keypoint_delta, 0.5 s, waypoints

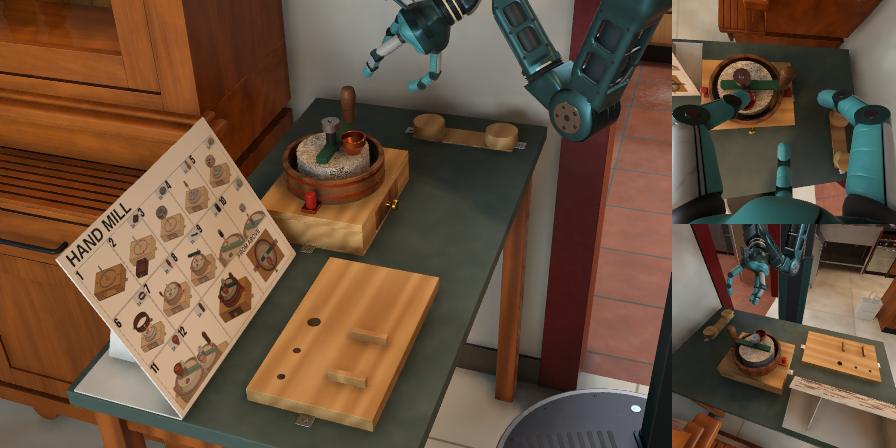R 57 701 1497, -51 77 37, 73 17 66, 89, tips 0 -53 152, 46 26 153, -46 26 152. Base. Camera 1785, -3 57 82, 100 6 0

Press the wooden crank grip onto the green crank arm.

done
